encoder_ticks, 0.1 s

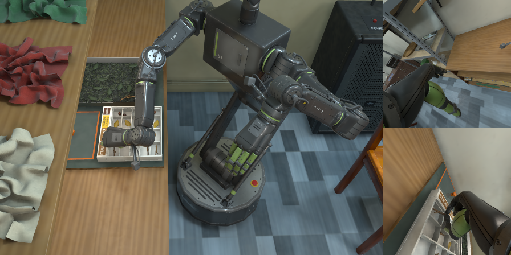R joints 84 -8 -118 42 -118 98 -95, 588 -120 56, -26 -48 -84, 76 -64 13, 0, tips 17 37 106, 19 53 108, 6 44 66, -10 41 60, -21 40 54. L joints 114 71 -76 101 86 -92 29, 463 377 384, 0 0 -100, -100 0 0, 96, tips 15 12 123, 21 -106 124, 4 -106 125, -13 -107 122, -28 -104 102. Torso joints 442. Base. Camera 1019 697 1231, -47 -44 -77, -72 69 5
3009,1962,704,2527,709,3167,962,0,17,37,106,19,53,108,6,44,66,-10,41,60,-21,40,54,3345,2856,1180,3193,3027,999,2378,96,15,12,123,21,-106,124,4,-106,125,-13,-107,122,-28,-104,102,442,0,0,2048

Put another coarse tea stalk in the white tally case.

2973,1956,738,2497,656,3163,954,0,18,39,105,19,51,106,6,44,67,-10,42,59,-21,40,55,3346,2856,1181,3195,3027,998,2380,96,15,12,123,21,-106,124,4,-106,125,-13,-107,122,-28,-104,102,442,0,0,2048
